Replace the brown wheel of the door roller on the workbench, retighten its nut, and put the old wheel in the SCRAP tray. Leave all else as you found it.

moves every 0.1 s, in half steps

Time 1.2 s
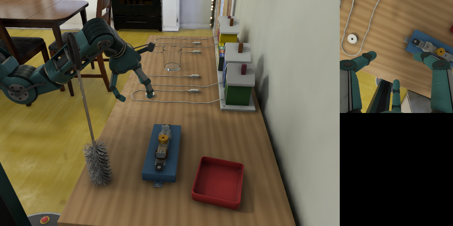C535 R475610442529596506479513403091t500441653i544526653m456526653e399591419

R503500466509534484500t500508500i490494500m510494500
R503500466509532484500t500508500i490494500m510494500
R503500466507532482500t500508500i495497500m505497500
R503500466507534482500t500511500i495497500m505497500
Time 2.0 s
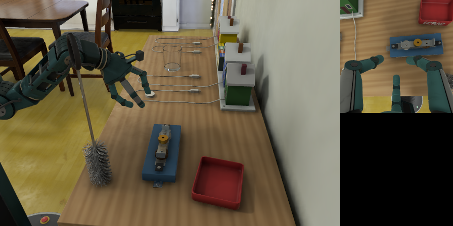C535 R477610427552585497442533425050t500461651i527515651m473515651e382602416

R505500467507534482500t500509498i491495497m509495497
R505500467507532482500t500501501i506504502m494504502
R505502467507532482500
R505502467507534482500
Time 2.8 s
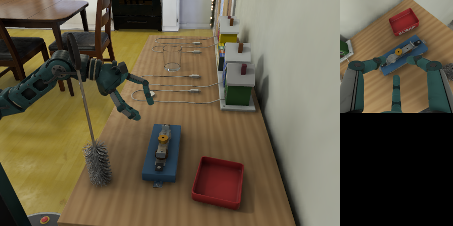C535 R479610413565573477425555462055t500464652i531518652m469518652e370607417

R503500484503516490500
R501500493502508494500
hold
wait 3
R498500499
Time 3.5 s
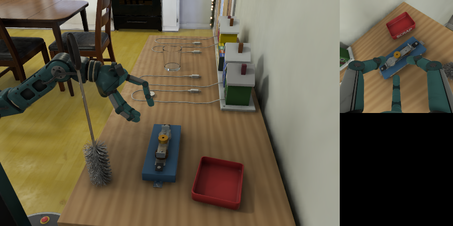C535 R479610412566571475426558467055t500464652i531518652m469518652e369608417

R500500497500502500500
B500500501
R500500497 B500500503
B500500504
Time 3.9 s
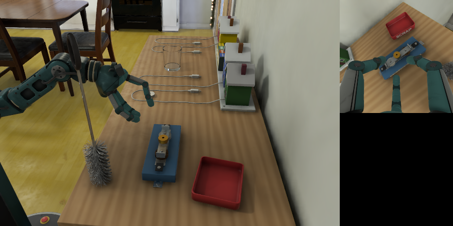C535 R479610412566571475426558467055t500464652i531518652m469518652e369608417

R500500497 B500500505
R500500494 B500500506
R501500490500502500500 B500500507
R499500489 B500500507
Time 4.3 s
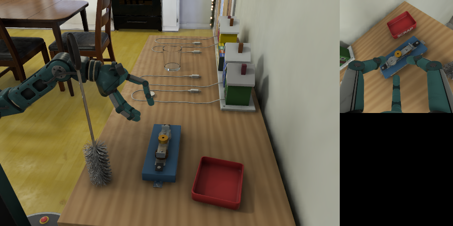C535 R480610413566571475426558466055t500464652i531518652m469518652e369608418

R499500486500504500500 B500500508
R499500483 B500500509
R497500482499504502500 B500500510
R498500480 B500500511
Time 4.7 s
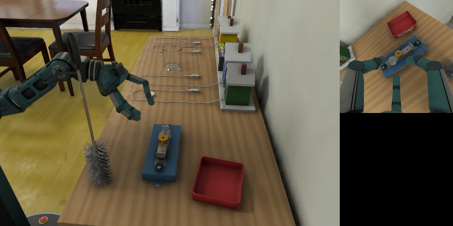C535 R479610413566571475426558466055t500464652i531518652m469518652e369608418

R498500480500504500500 B500500512
R498500477501504498500 B500500513
R498500475500506500500 B500500513
R499498473500506500500 B500500514
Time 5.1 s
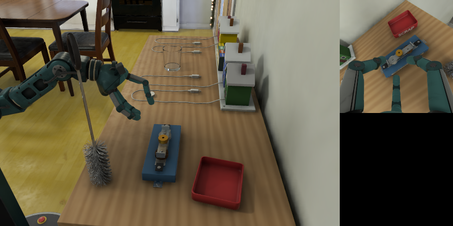C535 R479610414566571476426558466055t500464652i531518652m469518652e369608419

R499498473500506500500 B500500515
R499500470500506500500 B500500516
R498500469500506500500 B500500517
R497500466500506500500 B500500518
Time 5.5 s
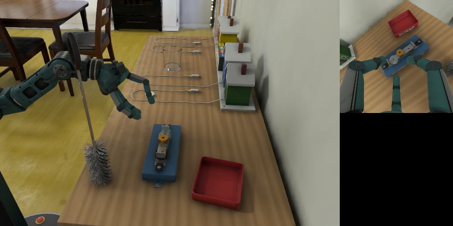C535 R480610415566571476426558466055t500464652i531518652m469518652e369608419

R496500465500506500500 B500500518
R497500463498506499500 B500500518
R497500461498508499500 B500500519
R497500461500508500500 B500500521
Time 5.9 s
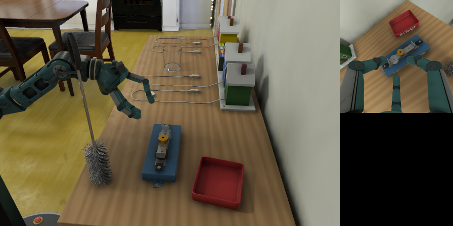C535 R480610416567570476427558465055t500464652i531518652m469518652e369608420

R497500461500508500500 B500500521
R498500459500508500500 B500500521
R498500456500508500500 B500500522
R498500453500510500500 B500500523
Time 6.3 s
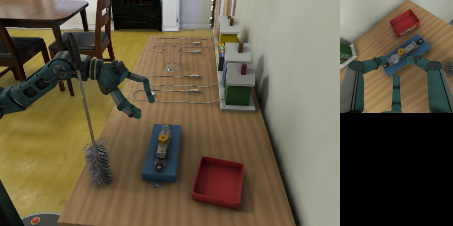C535 R480610416567571477427558465055t500464652i531518652m469518652e369608421

R497500455499510502500 B500500523
R496500452499510502500 B500500523
R498498451500508500500 B500500523
R498500451500510500500 B500500524
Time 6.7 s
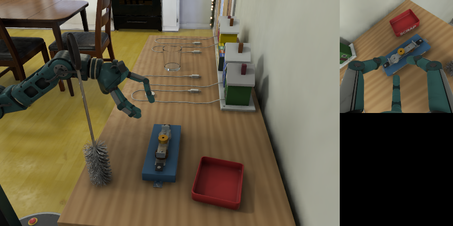C535 R480610417567571477426558465055t500464652i531518652m469518652e369608422

R498500451500510500500 B500500525
R498500451500510500500 B500500525
R496500449500510500500 B500500525
R496500446498510499500 B500500525
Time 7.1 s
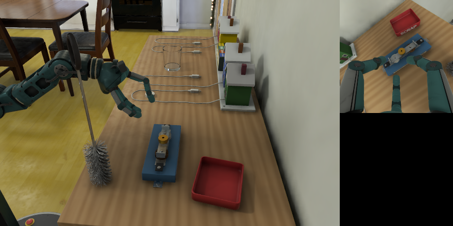C535 R480610417567571477426558465055t500464652i531518652m469518652e369608423

R496500446500510500500 B500500526
R496500446500510500500 B500500526
R497500445500510500500 B500500526
R497500445500512500500 B500500526
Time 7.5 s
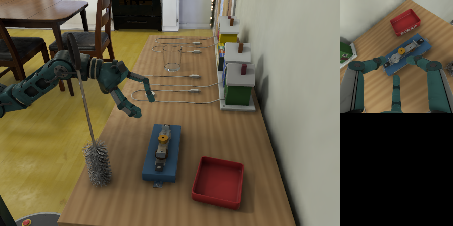C535 R480610417567571477427558464055t500464652i531518652m469518652e369608424

R497500445500512500500 B500500526
R496500446500510500500 B500500526
R497500445500510500500 B500500526
R497500445498512499500 B500500526
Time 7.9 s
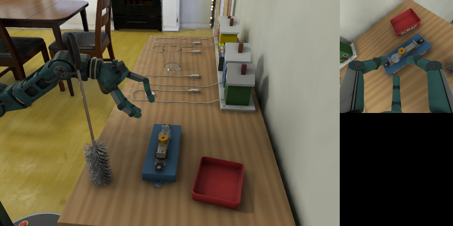C535 R480610417567571478427558465055t500464652i531518652m469518652e369608426

R497500445498512499500 B500500526
R497500445499510502500 B500500526
R497498445499510502500 B500500526
R497498445500510500500 B500500526
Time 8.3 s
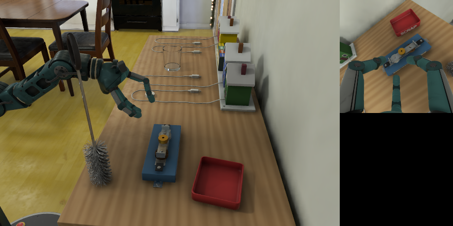C535 R480610417567571477427558464055t500464652i531518652m469518652e369608427

R496500444500512500500 B500500526
R496500446500512500500 B500500525
R496500446500510500500 B500500524
R497500445500510500500 B500500524
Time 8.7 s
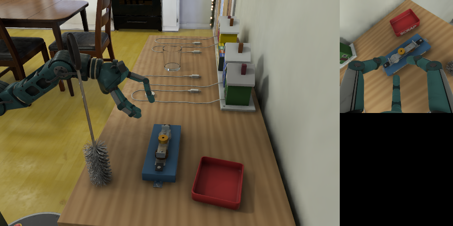C535 R480610417567571477426558465055t500464652i531518652m469518652e369608428

R496500446500510500500 B500500525
R496500449500510500500 B500500524
R498500451500510500500 B500500523
R498500451498510499500 B500500523
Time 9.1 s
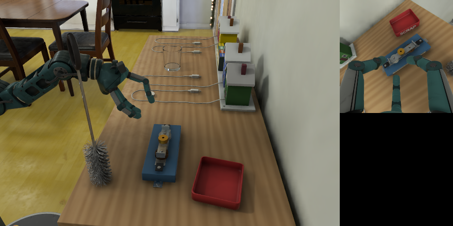C535 R480610416567571477426558465055t500464652i531518652m469518652e369608428

R496500449498510499500 B500500523
R495500451499510502500 B500500522
R496500452499510502500 B500500521
R498500453500510500500 B500500521
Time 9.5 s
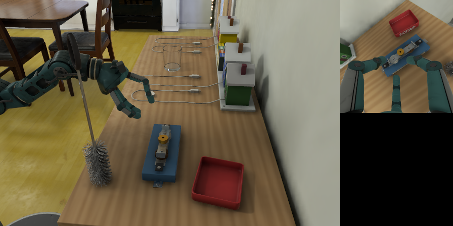C535 R480610416567571476426558465055t500464652i531518652m469518652e369607429

R498500453500508500500 B500500521
R497500455500508500500 B500500520
R497500458500508500500 B500500519
R497500458500508500500 B500500518
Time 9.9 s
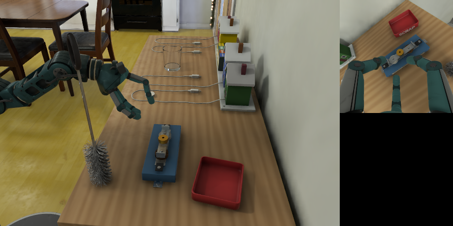C535 R480610415567571477426558465055t500464652i531518652m469518652e369607430

R498498459500508500500 B500500518
R497500461500508500500 B500500517
R497500463500508500500 B500500516
R497500463500508500500 B500500515
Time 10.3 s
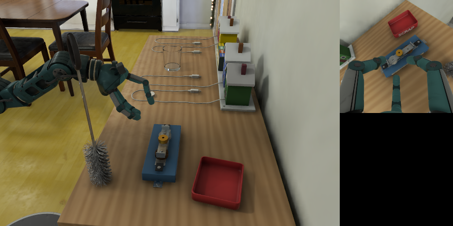C535 R480610414566571476426558466055t500464652i531518652m469518652e369607430

R499498465500508500500 B500500515
R499500467500506500500 B500500514
R498500469498506499500 B500500513
R496500470498506499500 B500500512
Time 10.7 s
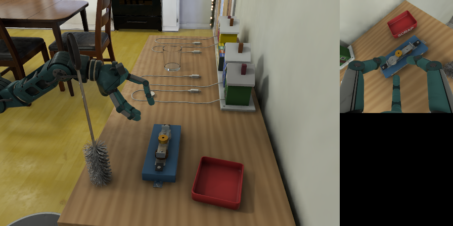C535 R480610414566571476426558466055t500464652i531518652m469518652e369607431

R498500472500506500500 B500500512
R498500475500504500500 B500500510
R498500475500504500500 B500500509
R497500476500506500500 B500500508
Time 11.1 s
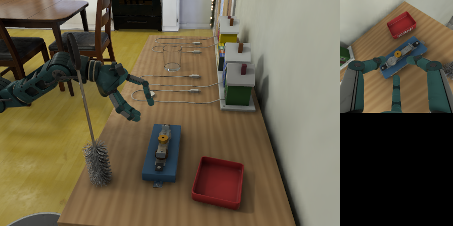C535 R479610412566570475426558467055t500464652i531518652m469518652e369607431

R498500480 B500500508
R499500483500504500500 B500500507
R500500484 B500500506
R499498486499502502500 B500500505
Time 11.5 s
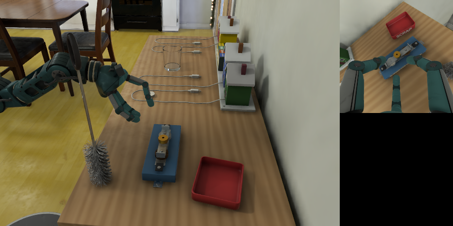C535 R479610412566571475426558467055t500464652i531518652m469518652e369607431

R499500486499502502500 B500500504
R499500489500502500500 B500500503
R499500492
R498500496500502500500
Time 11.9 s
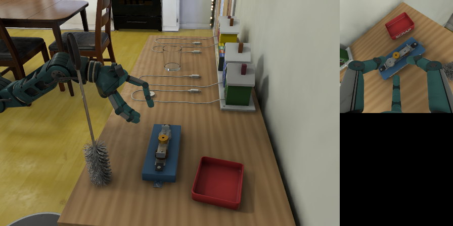C535 R479610411566571475425558467055t500464652i531518652m469518652e369607431

R498500509500500500500
R498500511 B501500498
R496500505500498500500 B503500496
R494500500 B505500494
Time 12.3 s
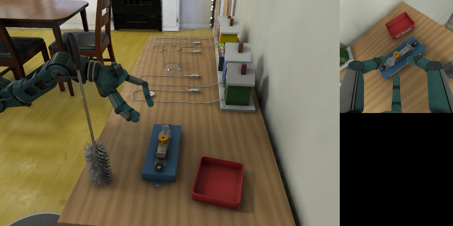C535 R479610411566571475425558467055t500464652i531518652m469518652e369607431

R492500501 B506500492
R490500502500498500500 B507500490
R489500504 B508500489
R485500505500496500500 B510500488
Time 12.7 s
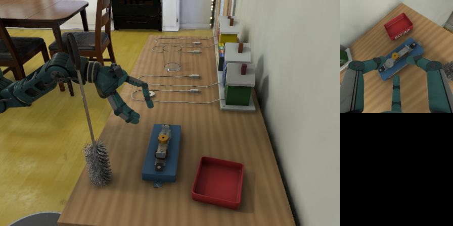C535 R479610409566571474425558468055t500464652i531518652m469518652e370607432

R484502510500496500500 B511500486
R482502511500496500500 B512500484
R483500514500494500500 B513500483
R480500514500494500500 B514500483
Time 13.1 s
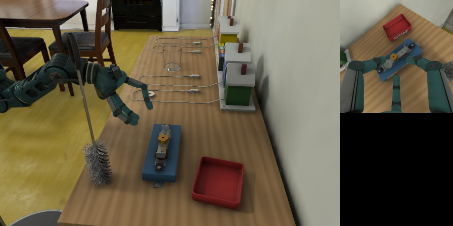C535 R479610408565571473425558469055t500464652i531518652m469518652e370608433

R480500517500494500500 B514500481
R479500519500494500500 B515500480
R476500519500492500500 B516500479
R477500520500492500500 B516500479
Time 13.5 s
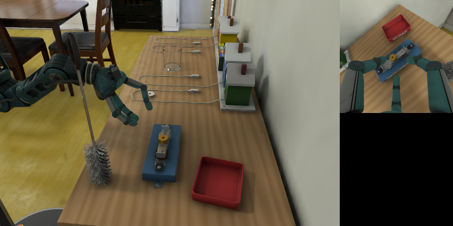C535 R478610407565570472425558470055t500464652i531518652m469518652e372609436

R478500523500492500500 B517500478
R475500523500492500500 B517500477
R475502523502492501500 B518500477
R476500525500492500500 B517500477
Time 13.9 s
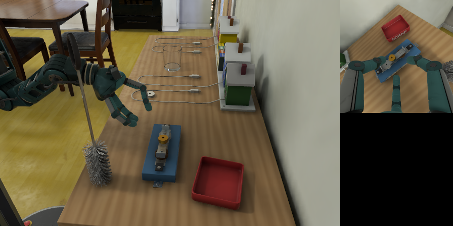C535 R478610406565571472424558470055t500464652i531518652m469518652e373610439

R476500525500492500500 B517500477
R478500526500490500500 B517499477
R477500527500490500500 B517500478
R477500527500492500500 B517500480
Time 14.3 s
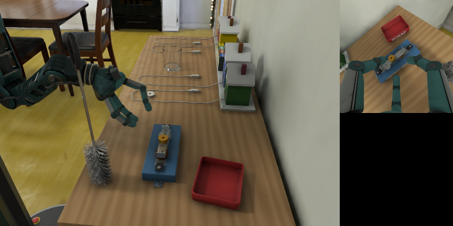C535 R478610406565570472424558470055t500464652i531518652m469518652e375611443

R479500527500492500500 B516500480
R481500526500492500500 B516500479
R480500523502492501500 B515500480
R480500523502492501500 B514500482
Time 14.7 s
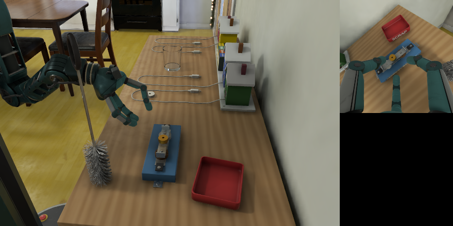C535 R478610407565571472424558470055t500464652i531518652m469518652e377611446

R483500523500492500500 B513500483
R483500523500492500500 B512500484
R486500522500492500500 B511500486
R487500521500494500500 B510500488
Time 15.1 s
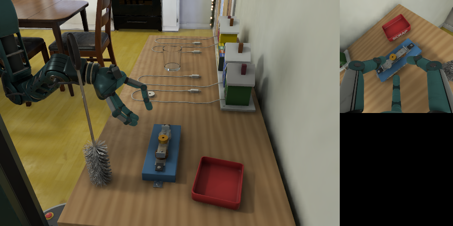C535 R479610408565571473424558469055t500464652i531518652m469518652e378611449

R489500519500494500500 B509500489
R491500516 B508500490
R494500513500496500500 B506500492
R495500512500496500500 B505500494
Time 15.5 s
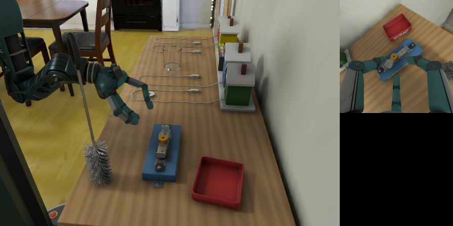C535 R479610409565571473424558469055t500464652i531518652m469518652e379611451

R495498512500496500500 B503500496
R497498510 B502500498
R501500508500498500500
R502500507500498500500
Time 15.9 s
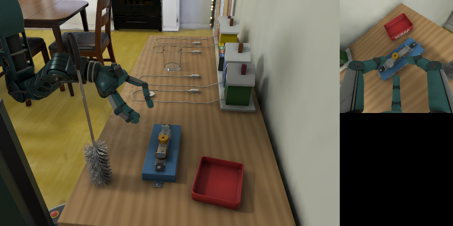C535 R479610410566571473425558468055t500464652i531518652m469518652e379610451

R502500504
hold
hold
R503502500502502504500i499499500m501499500
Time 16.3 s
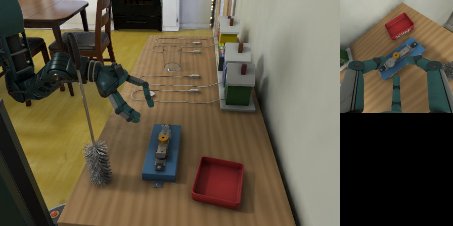C535 R479610411566571474425558468055t500464652i531518652m469518652e379610451

R508504499505504510500t500501500i499500500m501500500
R517508496510508516500
R524512494515514523500
R526512494519516527500
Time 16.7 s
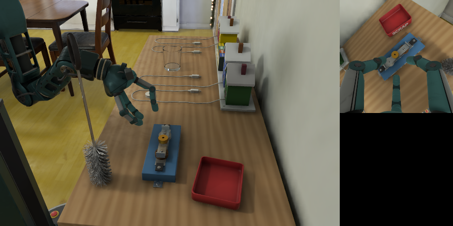C535 R483612410554581476416549478053t500465652i530517652m470517652e387611447

R529512493519516530500
R528514492519518530500
R528514492519518530500
R528512492519516530500
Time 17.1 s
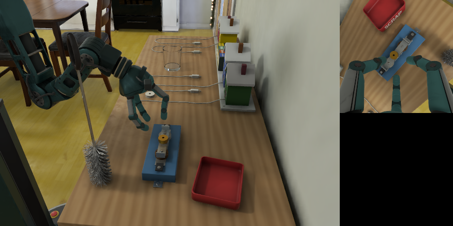C535 R488615409532593483405532495053t500465652i530517652m470517652e403609439

R529512493519516530500
R529514493519516530500
R529516493519516530500
R526514494518514526500
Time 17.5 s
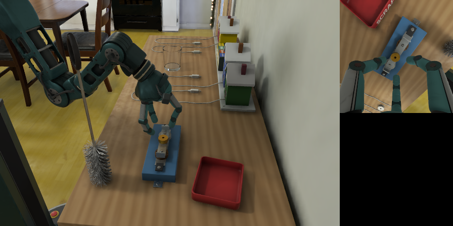C535 R494619408510599494401510510053t500465652i530517652m470517652e420603433

R521512494515512523500
R511518496508508515500
R506524500505504507500
R503524500502502501500
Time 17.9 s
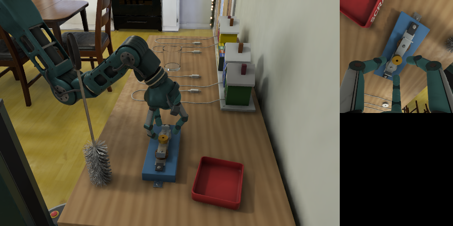C535 R496623407500600500401500515053t500465652i530517652m470517652e426600431

R500516500
hold
R500504500
hold
